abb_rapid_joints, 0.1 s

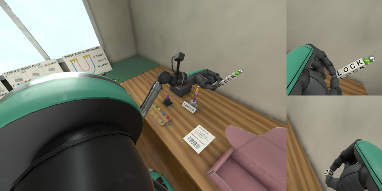R joints 40 55 -8 102 90 -64 -27, 579 -261 1038, 30 30 -90, 64 64 43, 3, tips 15 34 124, 16 59 125, 7 45 64, -10 42 57, -22 41 52. L joints 9 13 18 129 64 -65 44, 507 180 1029, 27 -92 -27, -96 -27 -5, 0, tips 18 -36 106, 19 -56 108, 6 -44 65, -10 -42 58, -21 -41 53. Torso joints 230. Base. Head 58 38. Camera 123 73 1287, 32 67 -67, 84 -53 -13
T_ROB_R: MoveAbsJ [40.0,54.6,-8.3,102.2,89.9,-64.0,-26.9], vmax, fine, tool0;
T_ROB_R: g_MoveTo 2.8;
T_ROB_R: Set_thumb [15.1,34.4,124.4];
T_ROB_R: Set_index [15.7,59.4,125.2];
T_ROB_R: Set_middle [6.8,44.9,64.1];
T_ROB_R: Set_ring [-10.2,42.2,57.5];
T_ROB_R: Set_little [-21.8,41.2,51.8];
T_ROB_L: MoveAbsJ [8.6,12.9,17.8,128.9,64.3,-65.2,43.7], vmax, fine, tool0;
T_ROB_L: g_MoveTo 0.0;
T_ROB_L: Set_thumb [17.6,-36.3,106.2];
T_ROB_L: Set_index [18.5,-55.5,108.4];
T_ROB_L: Set_middle [6.4,-44.3,65.5];
T_ROB_L: Set_ring [-9.7,-42.2,58.2];
T_ROB_L: Set_little [-21.3,-41.1,52.7];
Set_torso [230.2];
Set_base [0.0,0.0,0.0];
Set_head [58.1,38.0];

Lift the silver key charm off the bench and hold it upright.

T_ROB_R: MoveAbsJ [40.1,54.7,-8.3,102.2,89.9,-64.1,-26.8], vmax, fine, tool0;
T_ROB_R: g_MoveTo 0.0;
T_ROB_R: Set_thumb [15.7,41.0,122.6];
T_ROB_R: Set_index [16.4,53.8,123.6];
T_ROB_R: Set_middle [6.7,45.0,64.0];
T_ROB_R: Set_ring [-10.5,41.5,57.4];
T_ROB_R: Set_little [-21.2,40.4,52.4];
T_ROB_L: MoveAbsJ [3.2,12.8,16.8,129.2,73.3,-56.2,45.3], vmax, fine, tool0;
T_ROB_L: Set_thumb [17.6,-42.3,103.0];
T_ROB_L: Set_index [19.5,-50.5,105.4];
T_ROB_L: Set_middle [6.4,-45.3,63.5];
T_ROB_L: Set_ring [-10.7,-43.2,56.2];
T_ROB_L: Set_little [-21.3,-42.1,50.7];
Set_base [0.1,0.2,0.0];
